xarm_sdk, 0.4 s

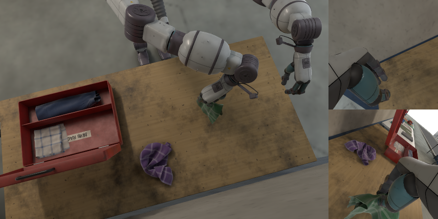R 879 76 975, -1 -2 -100, 0 -100 2, 0, tips 20 43 153, 31 59 154, 6 61 154. L 922 425 993, 14 -14 -98, -99 1 -14, 23, tips 21 -36 153, 30 -79 155, 6 -79 155. Base. Camera 1165 -187 2020, -29 6 -96, 30 95 -4
right.set_servo_cartesian([878.9, 76.4, 975.4, 178.7, 0.6, -0.3])
right.set_gripper_position(0)
right.move_thumb(19.6, 42.6, 153.4)
right.move_index(30.7, 59.3, 153.9)
right.move_middle(5.7, 60.8, 154.2)
left.set_servo_cartesian([922.1, 424.7, 992.9, -171.8, -8.1, -91.6])
left.set_gripper_position(162)
left.move_thumb(21.3, -36.3, 153.0)
left.move_index(29.7, -79.5, 154.5)
left.move_middle(5.7, -79.4, 154.8)
base.move(0.0, 0.0, 0.0)

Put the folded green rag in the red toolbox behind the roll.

right.set_servo_cartesian([866.7, 46.7, 992.7, 179.3, 0.4, -1.6])
right.set_gripper_position(3)
right.move_thumb(25.1, 76.0, 140.1)
right.move_index(27.8, 39.0, 144.7)
right.move_middle(6.8, 50.9, 148.9)
left.set_gripper_position(161)
left.move_thumb(21.3, -36.4, 153.0)
left.move_index(29.8, -79.4, 154.6)
left.move_middle(5.7, -79.3, 154.8)
base.move(-0.1, -0.1, 0.0)
